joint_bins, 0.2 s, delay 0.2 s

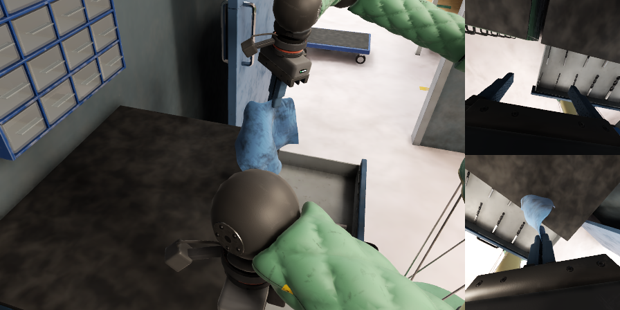R joints 107 13 -83 97 99 -100 35, 683 163 337, 13 -5 -99, 76 -63 13, 3. L joints 139 84 -123 107 99 -104 23, 615 627 273, 0 0 -100, 0 -100 0, 110. Torso joints 653. Camera 565 870 755, 23 -74 -63, -96 -29 1

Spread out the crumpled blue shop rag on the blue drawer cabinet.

129 133 136 148 126 129 84 12 128 128 128 128 128 128 128 255 129
